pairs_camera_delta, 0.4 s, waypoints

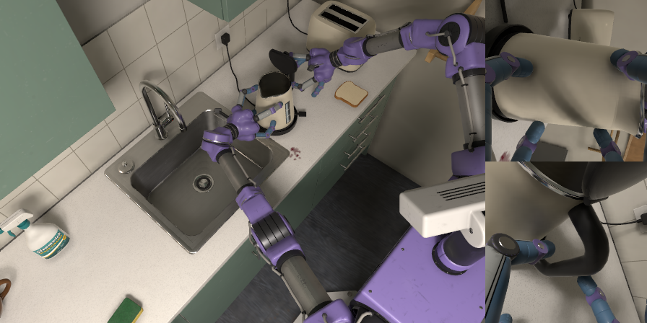R 196 -330 1498, -72 18 67, 17 -89 43, 50, tips 0 -33 179, 140 0 163, 0 36 179, -135 0 166. L 84 -196 1442, 65 -49 58, -44 -87 -23, 125, tips 0 85 178, 69 0 179, -1 -60 179, -74 -1 179. Camera 1262, -7 -52 -85

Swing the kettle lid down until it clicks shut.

R: position x=+17 y=-1 z=-10 rotation rx=+0.1 ry=-0.5 rz=-0.3 grip=-1 thumb thumb_x=+0 thumb_y=+0 thumb_z=+0 index index_x=+5 index_y=+0 index_z=-5 middle middle_x=+0 middle_y=-2 middle_z=+0 ring ring_x=-11 ring_y=+0 ring_z=-8 | L: position x=+2 y=+0 z=+0 rotation rx=+0.1 ry=+0.0 rz=+0.1 grip=-14 thumb thumb_x=+0 thumb_y=-4 thumb_z=+0 index index_x=-3 index_y=-1 index_z=+0 middle middle_x=+1 middle_y=+4 middle_z=+0 ring ring_x=+3 ring_y=+0 ring_z=+0
